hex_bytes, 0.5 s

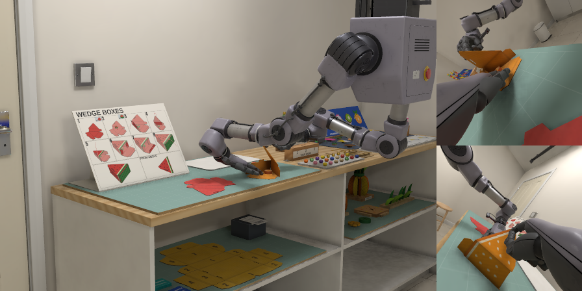R 228 416 2251, -57 78 -26, -71 -63 -32, 0, tips 33 78 94, 26 110 122, 5 40 64, -11 37 59, -27 36 54. L 80 515 2156, 5 98 21, -84 15 -52, 30, tips 56 -104 74, 30 -143 97, 5 -154 102, -20 -143 99, -44 -122 85. Base. Camera 1297, 0 17 99, 100 0 0

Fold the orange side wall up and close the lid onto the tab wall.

7D08038E8B4680380DFFF8008008007FC8117F58008008008008008008008008008138027F88098787DCD9B80080080080080380D800800800803812809800800800800800800
